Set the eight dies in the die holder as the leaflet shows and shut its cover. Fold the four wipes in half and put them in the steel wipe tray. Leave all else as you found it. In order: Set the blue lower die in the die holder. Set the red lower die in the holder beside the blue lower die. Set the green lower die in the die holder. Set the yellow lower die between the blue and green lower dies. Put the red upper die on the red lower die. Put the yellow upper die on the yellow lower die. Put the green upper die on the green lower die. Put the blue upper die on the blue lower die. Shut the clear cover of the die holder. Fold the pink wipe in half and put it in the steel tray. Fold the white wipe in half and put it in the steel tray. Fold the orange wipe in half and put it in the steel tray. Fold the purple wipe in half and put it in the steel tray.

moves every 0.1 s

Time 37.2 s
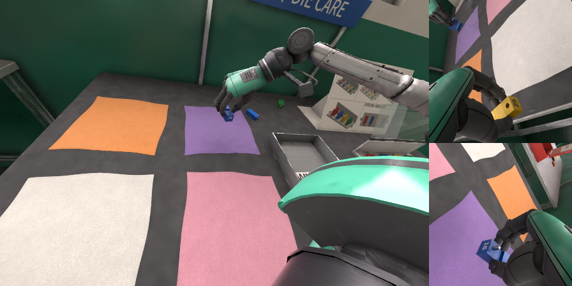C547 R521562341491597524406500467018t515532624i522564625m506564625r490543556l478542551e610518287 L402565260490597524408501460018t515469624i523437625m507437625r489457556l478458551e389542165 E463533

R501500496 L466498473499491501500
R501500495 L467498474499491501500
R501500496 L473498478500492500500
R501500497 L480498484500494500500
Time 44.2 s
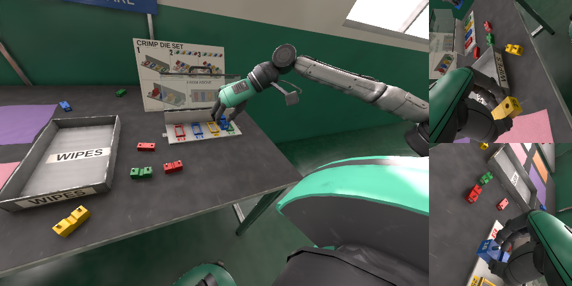C544 R516567346491596525406500466018t515532624i522564625m506564625r490543556l478542551e608524293 L383568254486597522415500447018t515469624i523437626m503437625r489457556l478458551e392541157 E463533

B492491497
Lt503464483i498520492m502518491 B495494499
hold
hold
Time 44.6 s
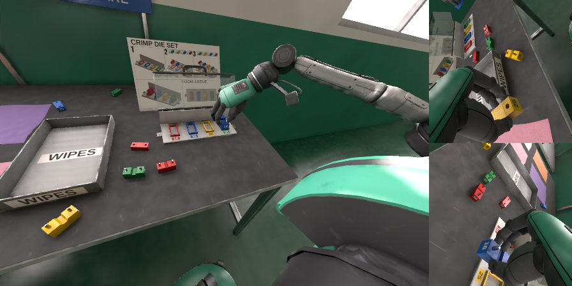C544 R516567346491596525406500466018t515532624i522564625m506564625r490543556l478542551e607524294 L383568254486597522415500447018t514470624i525437626m504437625r489457556l478458551e391541157 E463533

hold
hold
hold
R500499500
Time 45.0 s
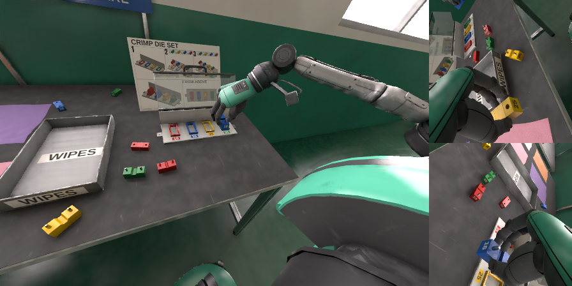C544 R516567346491596525406500466018t515532624i522564625m506564625r490543556l478542551e607524294 L383568254486597522415500447018t514470624i525438625m504437625r489457556l478458551e391541157 E463533

R494502504
R488506510
R482510515
R479511518
